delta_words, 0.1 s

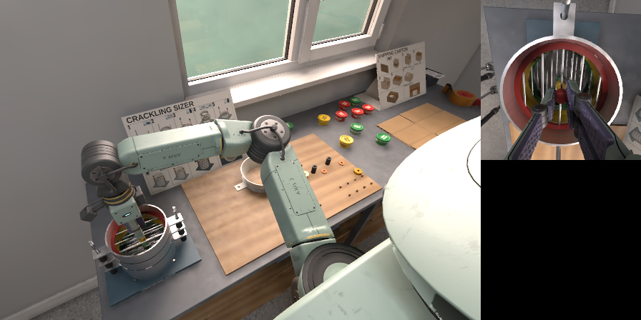R -271 580 345, 0 100 0, -52 0 85, 16. Base. Camera 736, 0 69 73, 100 0 0

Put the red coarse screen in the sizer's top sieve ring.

R down 1 tipaway 0 open 11 B500500500
